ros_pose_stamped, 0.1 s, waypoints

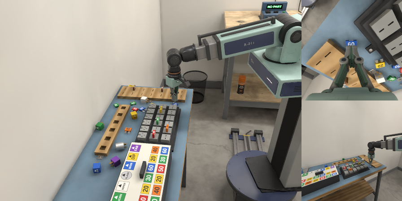R 556 -5 866, 0 1 -100, 81 59 0, 0. Base. Camera 674 1113 1588, 0 -84 -54, -100 3 -6
pose: {position: {x: 0.5560, y: -0.0050, z: 0.8660}, orientation: {x: -0.454, y: -0.891, z: -0.003, w: 0.003}}
gripper: {position: 0.0000}
base: {forward: 0.0000, left: 0.0000, turn_left: 0.000}

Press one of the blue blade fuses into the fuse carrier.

pose: {position: {x: 0.5560, y: -0.0051, z: 0.8661}, orientation: {x: -0.454, y: -0.891, z: -0.003, w: 0.003}}
base: {forward: -0.0003, left: -0.0004, turn_left: 0.000}
